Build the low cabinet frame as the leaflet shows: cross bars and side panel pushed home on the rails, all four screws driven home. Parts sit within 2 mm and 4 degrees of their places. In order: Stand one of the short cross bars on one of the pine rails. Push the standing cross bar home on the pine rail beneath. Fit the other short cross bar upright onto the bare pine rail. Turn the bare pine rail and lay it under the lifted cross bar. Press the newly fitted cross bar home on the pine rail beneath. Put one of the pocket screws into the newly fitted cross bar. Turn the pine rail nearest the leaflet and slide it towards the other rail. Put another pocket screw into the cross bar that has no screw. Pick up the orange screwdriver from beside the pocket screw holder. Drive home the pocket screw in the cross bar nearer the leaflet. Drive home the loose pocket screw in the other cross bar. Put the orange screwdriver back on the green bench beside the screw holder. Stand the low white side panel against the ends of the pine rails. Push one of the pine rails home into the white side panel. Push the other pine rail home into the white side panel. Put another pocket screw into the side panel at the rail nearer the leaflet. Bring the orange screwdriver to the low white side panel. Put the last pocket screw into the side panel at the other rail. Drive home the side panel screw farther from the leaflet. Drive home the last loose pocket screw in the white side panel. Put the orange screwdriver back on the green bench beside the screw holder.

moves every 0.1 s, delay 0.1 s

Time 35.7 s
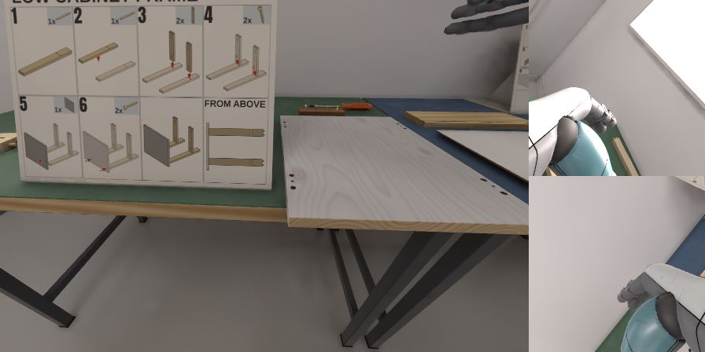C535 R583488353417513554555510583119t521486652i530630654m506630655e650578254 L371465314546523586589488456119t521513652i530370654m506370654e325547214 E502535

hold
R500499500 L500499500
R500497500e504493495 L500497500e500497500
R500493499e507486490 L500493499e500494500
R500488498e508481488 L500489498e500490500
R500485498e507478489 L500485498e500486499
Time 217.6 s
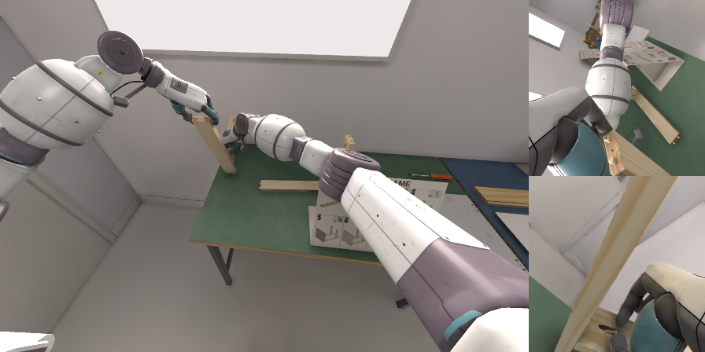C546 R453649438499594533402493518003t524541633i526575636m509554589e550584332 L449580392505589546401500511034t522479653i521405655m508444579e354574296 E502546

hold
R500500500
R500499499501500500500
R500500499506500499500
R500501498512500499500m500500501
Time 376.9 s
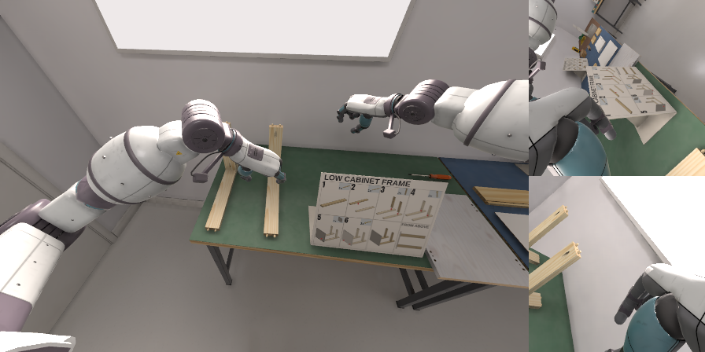C546 R577593409503587550432466564024t522527654i522588655m509554593e658539274 L498605348504592538401500511049t521490653i522394655m508446593e373598302 E502546

R501494508501502502500e499516502
R502497507501502503500e499518501
R503497508501503503500e499519501
R505494508501504503500e499518500
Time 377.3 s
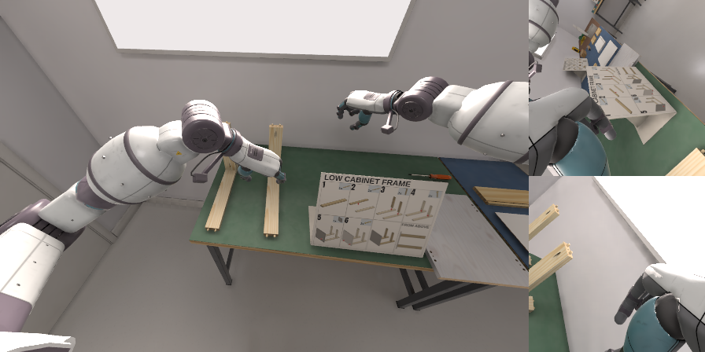C546 R577591413502586550435463566024t522527654i522588655m509554593e658545275 L498605348504592538401500511049t521490653i522394655m508446593e373598302 E502546

R507497507500504503500e499520500
R509497507500504503500e499521498
R512496507501504503500e499521497
R515498506501505504500e499521496
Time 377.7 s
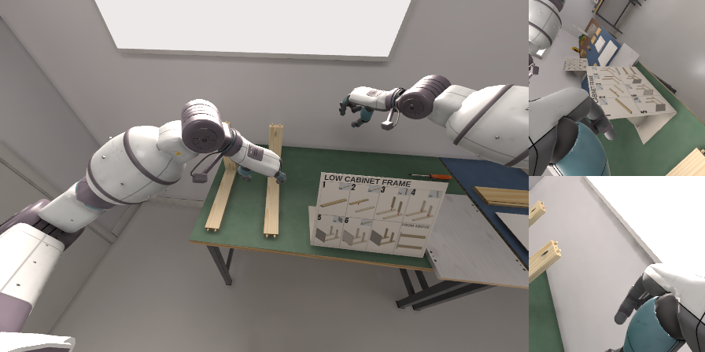C546 R580589416501586550440460569024t522527654i522588655m509554593e657553275 L498604348504592538401500511049t521490653i522394655m508446593e373598302 E502546

R517500505500505504500e499522495
R519499505500505504500e499522495
R521499504500506503500e499521494
R524503503499507504500e499522493
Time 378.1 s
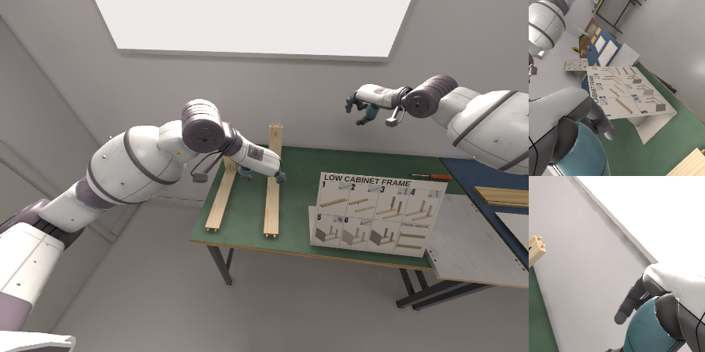C546 R586588418499586551447457573024t522527654i522588655m509554593e657561273 L498604349504592538401500511049t521490653i522394655m508446593e373598302 E502546

R526501502499507504500e499521491
R529502501499507504500e500521490
R531505499499507503500e500521489
R533506498499507503500e500521488
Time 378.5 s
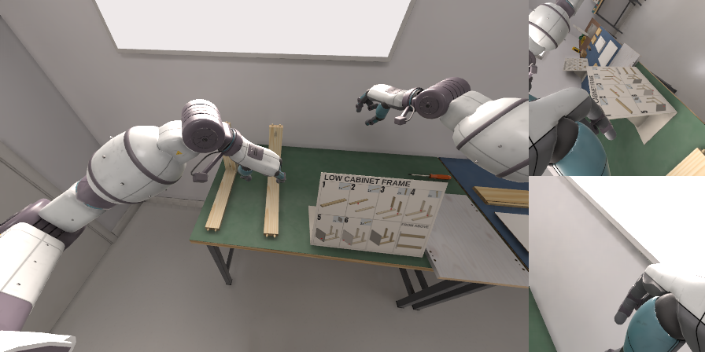C546 R597589419499587549456455578024t522527654i522588655m509554593e657570270 L498605349504592538401500511049t521490653i522394655m508446593e373598302 E502546

R534504497499508503500e499519487
R535507495499508503500e499519487
R536508494498508503500e500518486
R537509492498508503500e500517486
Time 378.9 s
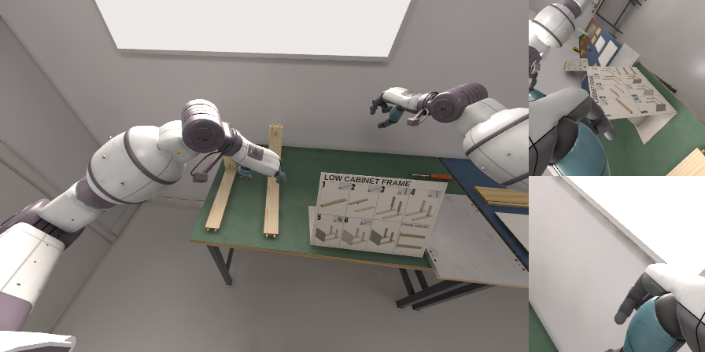C546 R610591418500588548467455583024t522527654i522588655m509554593e656578265 L498605349504592538401500511049t521490653i522394655m508446593e373598302 E502546

R538507491498508503500e500516485
R538508490498508503500e500515485
R538509489498508502500e500514485
R537510487498507502500e500514485
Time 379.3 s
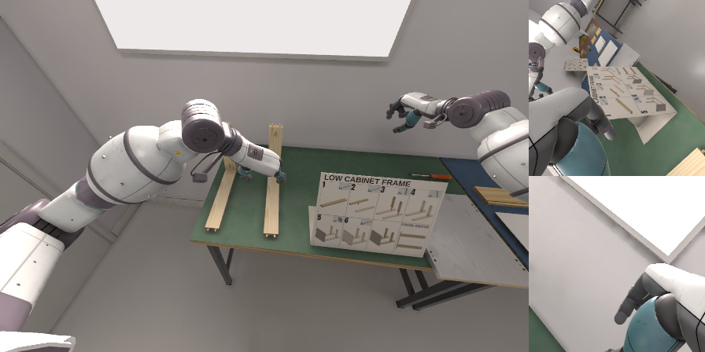C546 R625594414500589545478456587024t522527654i522588655m509554593e656584259 L498604348504592538401500511049t521490653i522394655m508446593e373598302 E502546

R537508487498507502500e500512485
R536509486498507502500e499511486
R534508486498507501500e499510486
R532508485498507501500e500509486
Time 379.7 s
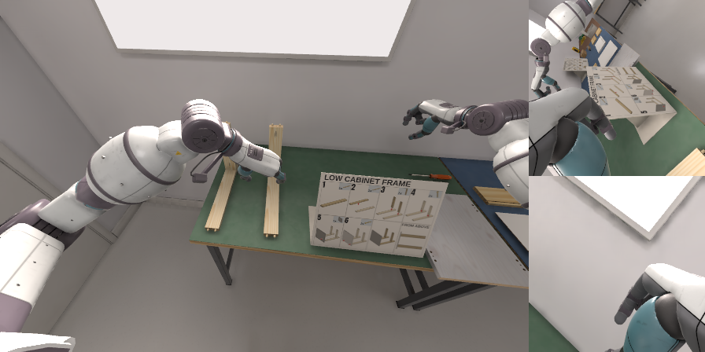C546 R640598409501590543488457590024t522527654i522588655m509554593e656589252 L498604348504592538401500511049t521490653i522394655m508446593e373598302 E502546

R530510485497506501500e500508488
R528508486498506501500e500507488
R526505487498505501500e500505489
R523507487498505501500e500505490
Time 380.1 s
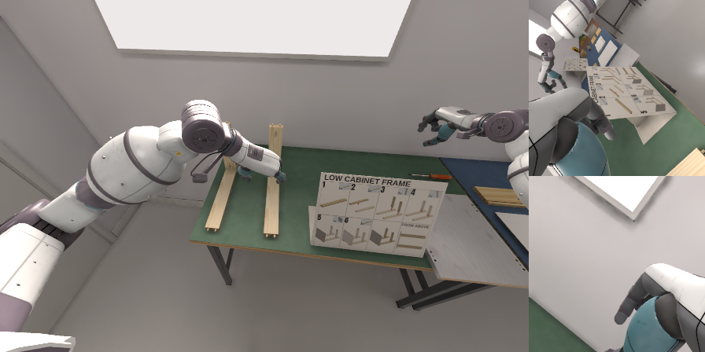C546 R653601403503591541497460591024t522527654i522588655m509554593e656592247 L498604348504592538401500511049t521490653i522394655m508446593e373598302 E502546

R521506488498504501500e500505491
R518504490499504501500e500504492
R516503491499503501500e500503494
R513503493499503500500e500502495
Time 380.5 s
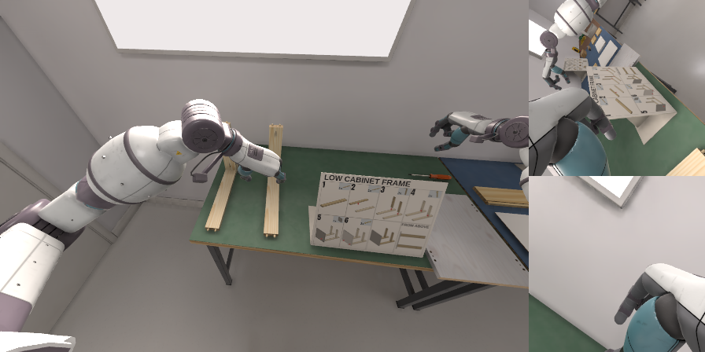C546 R662603398504592538503461592024t522527654i522588655m509554593e656594243 L498605348504592538401500511049t521490653i522394655m508446593e373598302 E502546

R510502494e500501496
R506502496499501500500
R503500498
R501501499
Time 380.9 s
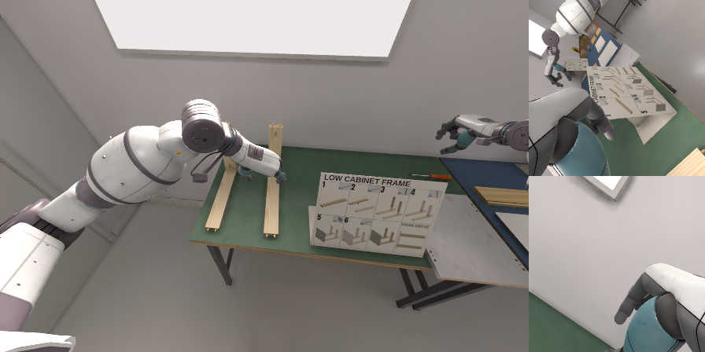C546 R666604395504593537506462592024t522527654i522588655m509554593e656595241 L498605349504592538401500511049t521490653i522394655m508446593e373598302 E502546

hold
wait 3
L501500500500501500500
L503500501500502500500e500495504
L504499503500502500500e500492507
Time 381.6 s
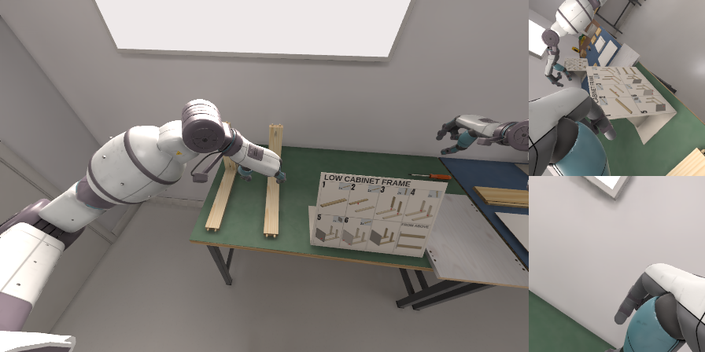C546 R666605395504593537506463593024t522527654i522588655m509554593e657595241 L498605349505592538401500511049t521490653i522394655m508446593e373598302 E502546

L506499504499502501500e501489509
L507498505498503501500e503488510
L509497506498504500500e503485512
L509499507498505500500e503483513
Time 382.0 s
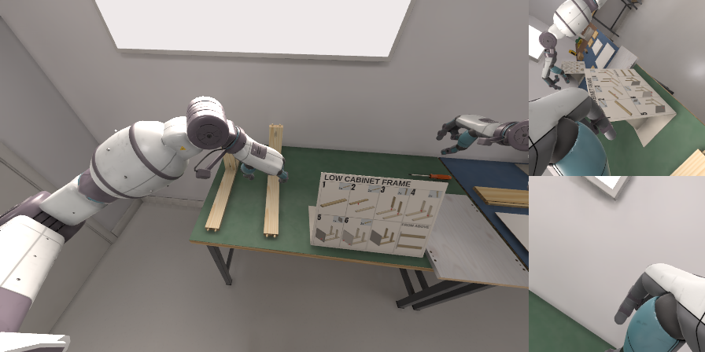C546 R666604395504593537506463593024t522527654i522588655m509554593e657595241 L501604350505593537401499514049t521490653i522394655m508446593e373594305 E502546

L510499508498505501500e504481515
L510495510498505501500e505476516
L510496510497505501500e505474516
L510496511497505501500e505473517
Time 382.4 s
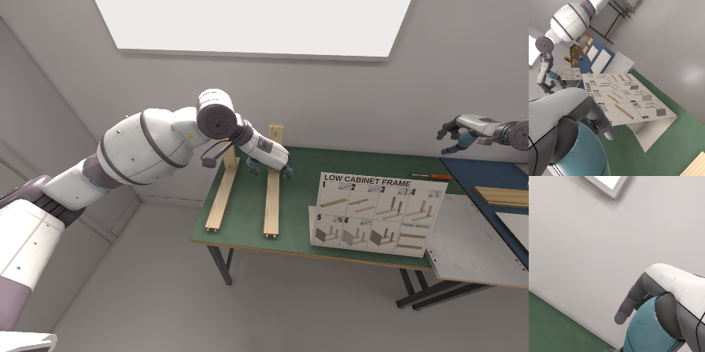C546 R666604395504593537506463593024t522527654i522588655m509554593e657595241 L505603353506594534402499521049t521490653i522394655m508446593e375586311 E502546

L510494514498505501500e505470517
L508494516498504501500e505468516
L506492517498504501500e505465515
L505492518497503501500e505465514
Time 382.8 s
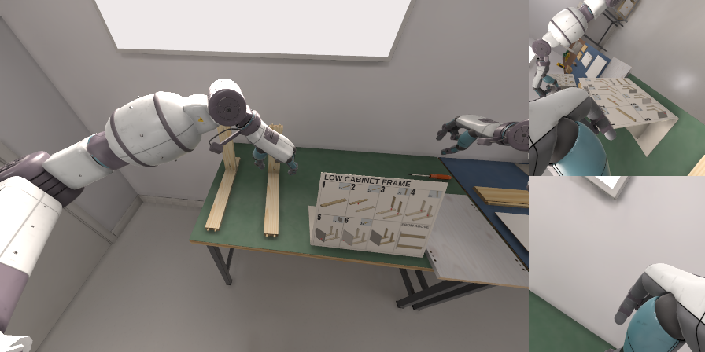C546 R666604395504593537506463593024t522527654i522588655m509554593e657595241 L509601358506595531404498527049t521490653i522394655m508446593e377574318 E502546

L504490519498502501500e505463513
L503490520498501501500e505463511
L501489522499501501500e505463510
L499487523499500501500e505463508
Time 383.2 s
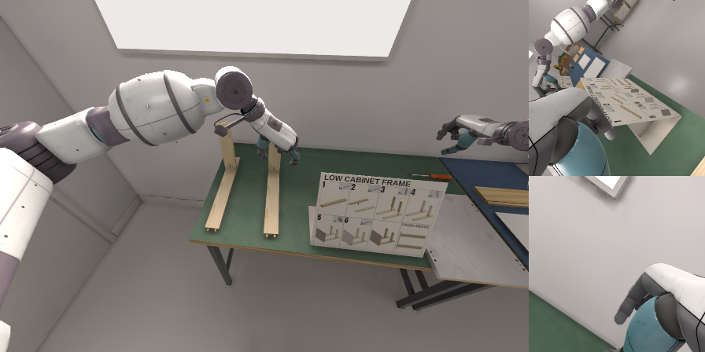C546 R666604395504593537506463593024t522527654i522588655m509554593e657595241 L510598365506596528405497531049t521490653i522394655m508446593e379559323 E502546

L498486523e504463506
L497485523500498500500e504464504
L495486523e504466503
L494485523500498501500e503469502
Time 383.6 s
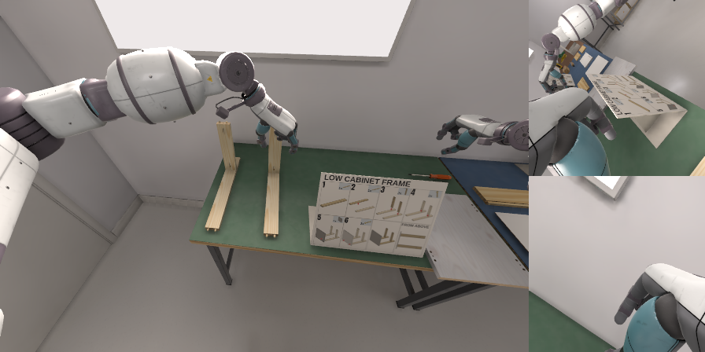C546 R666604395504593537506463593024t522527654i522588655m509554593e657595241 L510593375504596527405496530049t521490653i522394655m508446593e381545326 E502546

L494485522501498501500e503471501
L495485520501497500500e503473500
L495486518501497500500e502476499
L495487515501498500500e502480499
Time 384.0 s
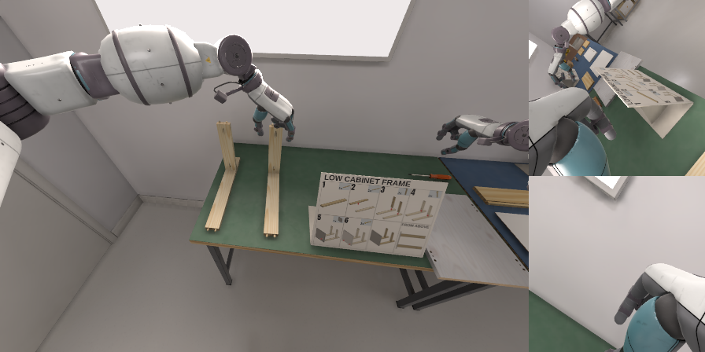C546 R666605395504593537506463593024t522527654i522588655m509554593e657595241 L507587384503596527404495527049t521490653i522394655m508446593e382533326 E502546

L495490513501498500500e501484499
L496492510e500487498
L497494507501499500500e500491498
L498496504501499500500e500494499
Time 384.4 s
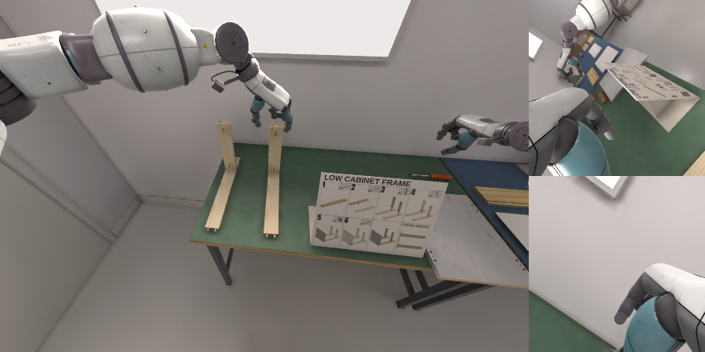C546 R666605395504593537506463593024t522527654i522588655m509554593e657595241 L505582389502596528403495524049t521490653i522394655m508446593e383526326 E502546

hold
hold
hold
hold
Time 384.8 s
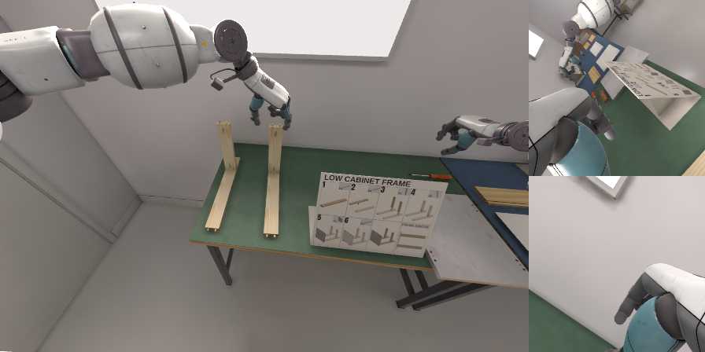C546 R666605395504593537506463593024t522527654i522588655m509554593e657595241 L505582390502596529403495523049t521490653i522394655m508446593e383525326 E502546

hold
hold
hold
Lt500503501i501496501m500500507
Lt500511501i505490501m499495527
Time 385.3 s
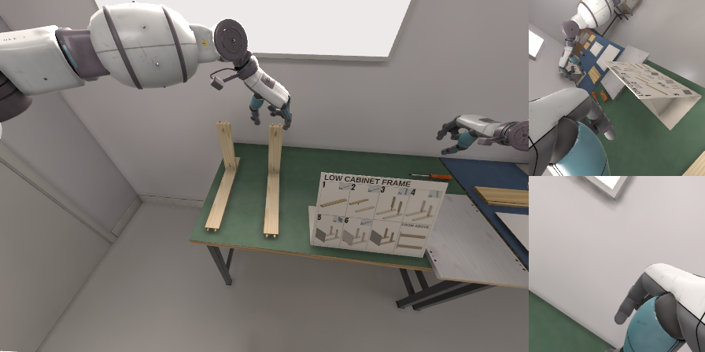C546 R666604395504593537506463593024t522527654i522588655m509554593e657595241 L505581390502596529403495523049t521490653i522394655m508446593e383525326 E502546

Lt500518500i509481500m498468552
Lt501519498i508482498m500438553
Lt500514498i507490499m500430534
Li504494498m503458510
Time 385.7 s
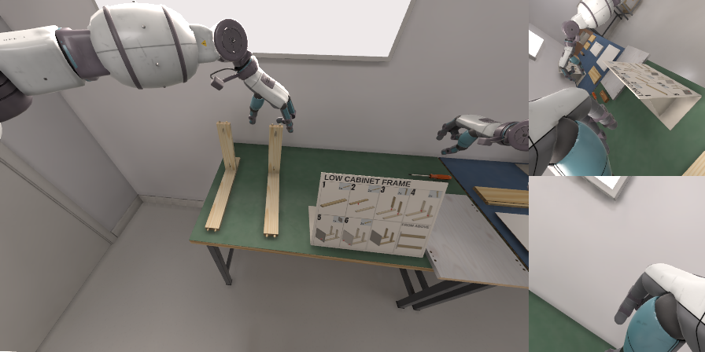C546 R666604395504593537506463593024t522527654i522588655m509554593e657595241 L505581390502596529403495523098t521508653i530374655m507405651e383525326 E502546

Lm502478500
hold
hold
B500497500
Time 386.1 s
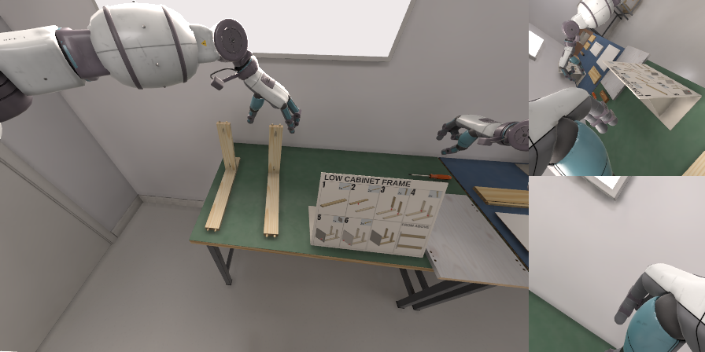C546 R666604395504593537506463593024t522527654i522588655m509554593e657595241 L505581390502596529403495523119t521513652i533370653m509371655e383525326 E502546

B501493500
B502487500
B502482500
B502477500
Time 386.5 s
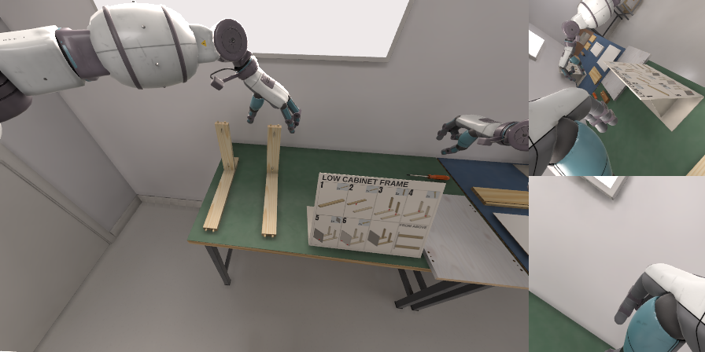C546 R666604395505593537506463593024t522527654i522588655m509554593e657595241 L505581390502596529403495523119t521513652i533370653m509370655e383525326 E502546

B503473500
B504469500
B504466500
B504464500
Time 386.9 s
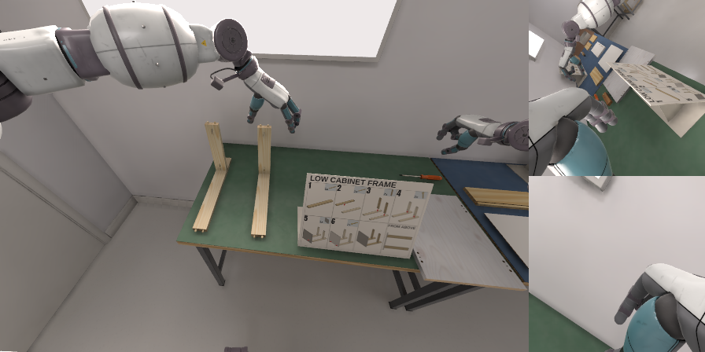C546 R666604395504593537506463593024t522527654i522588655m509554593e655595241 L505581390502596529403495523119t521513652i533370653m509370655e382525326 E502546

B505462500
B505460501
B505460501
B504460500
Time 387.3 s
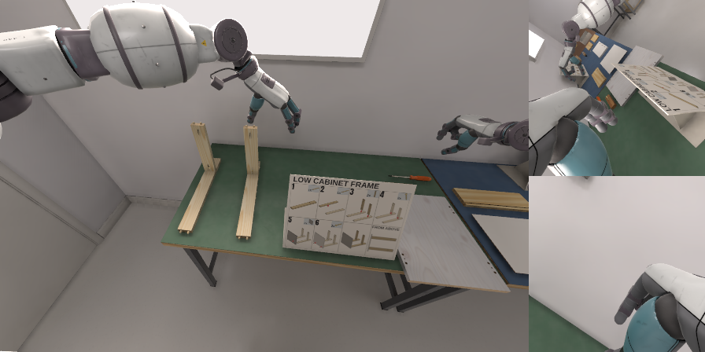C546 R666604395504593537506463593024t522527654i522588655m509554593e655595241 L505581390502596529403495523119t521513652i533370653m509370655e381525326 E502546

R500500500 B504461500
B504463500
B504465500
B504468500
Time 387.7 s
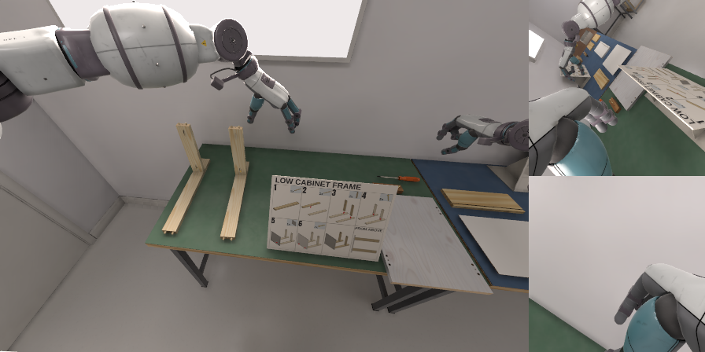C546 R666604395504593537506463593024t522527654i522588655m509554593e655595241 L505581390502596529403495523119t521513652i533370653m509370655e381525326 E502546

B504471500
B503475500
B502480500
B502485500
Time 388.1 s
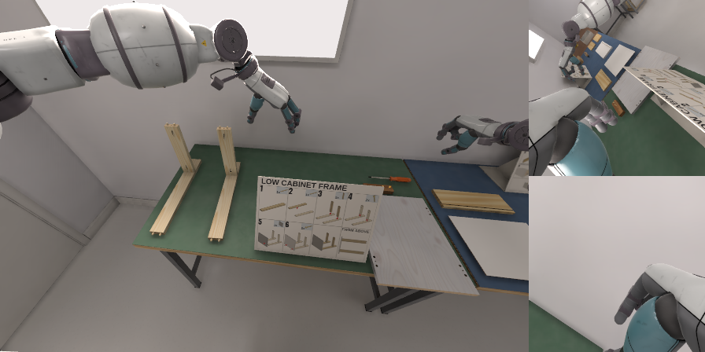C546 R666605395504593537506463593024t522527654i522588655m509554593e655595241 L505582390502596529403495523119t521513652i533370653m509370655e382524325 E502546

B501490500
hold
hold
hold
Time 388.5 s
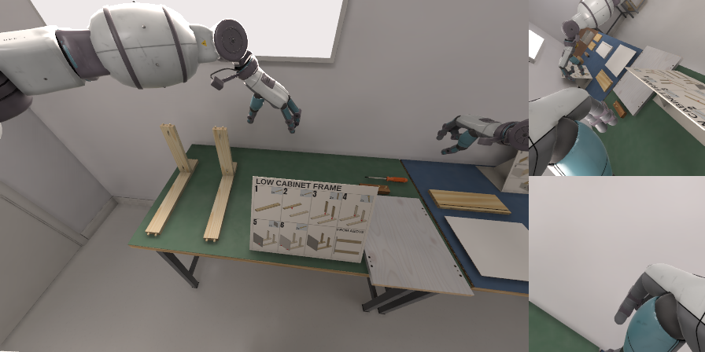C546 R666605395504593537506463593024t522527654i522588655m509554593e656595241 L505581390502596529403495523119t521513652i533370653m509370655e383524326 E502546

hold
hold
hold
hold
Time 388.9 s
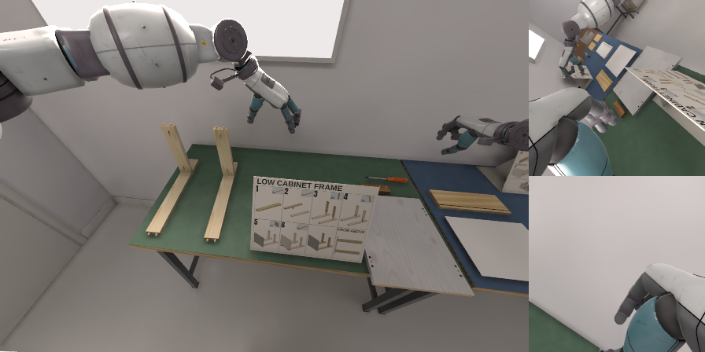C546 R666604395504593537506463593024t522527654i522588655m509554593e657595241 L505581390502596529403495523119t521513652i533370653m509370655e383525326 E502546

hold
hold
hold
hold
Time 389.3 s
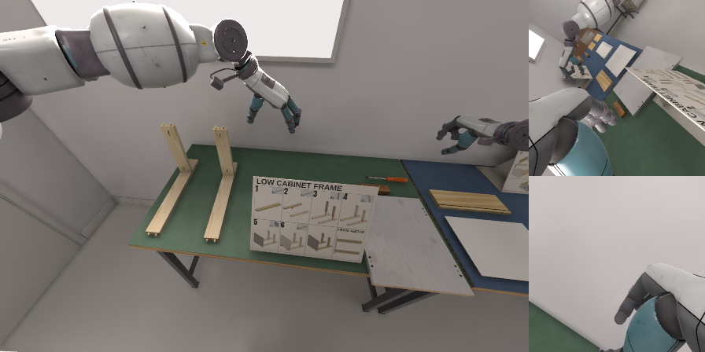C546 R666604395504593537506463593024t522527654i522588655m509554593e657595241 L505581390502596529403495523119t521513652i533370653m509370655e383525326 E502546

hold
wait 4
R501511505498500500500 Lt500495501i500503501m500501500
R502523512495500501500 Lt500492501i500508501m500504500
R502538519492500501500 Lt500489501i500512501m500507500
